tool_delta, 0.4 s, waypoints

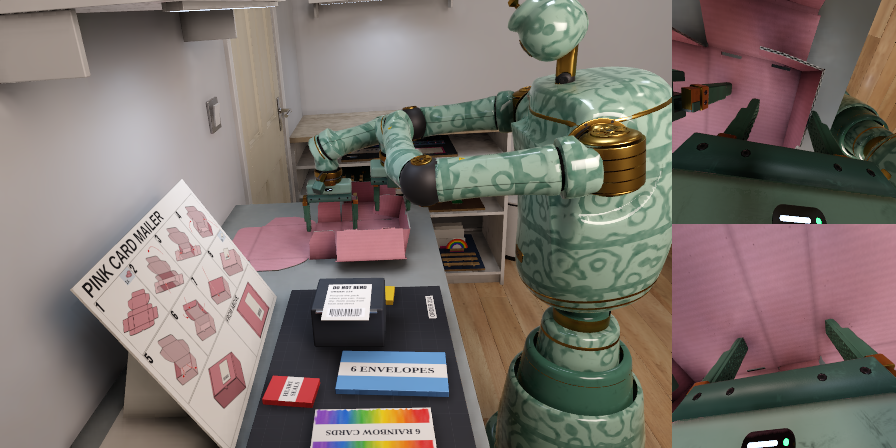R -48 531 1303, -1 100 0, -100 -1 5, 109. L 110 480 1289, -3 97 22, 100 4 -5, 66. Base. Camera 546, -3 37 93, 100 7 0

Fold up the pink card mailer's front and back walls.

R500500509498500500501 L491491536497512499499 B500500500
